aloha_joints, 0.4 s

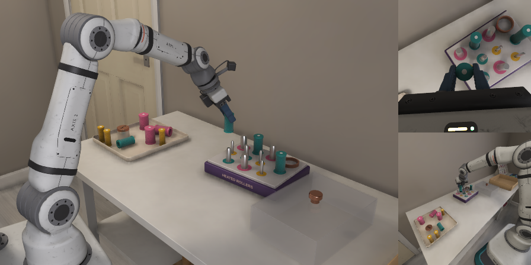R joints -15 18 97 -22 40 -138, 664 102 177, 49 -12 -86, -24 -97 0, 31. Torso joints 333. Camera -99 -916 676, 49 77 -40, 84 -54 -1
[-0.254, 0.313, 1.696, -0.382, 0.692, -2.406, 0.28, 0.333]

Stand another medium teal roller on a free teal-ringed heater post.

[-0.135, 0.357, 1.682, -0.349, 0.639, -2.491, 0.23, 0.333]
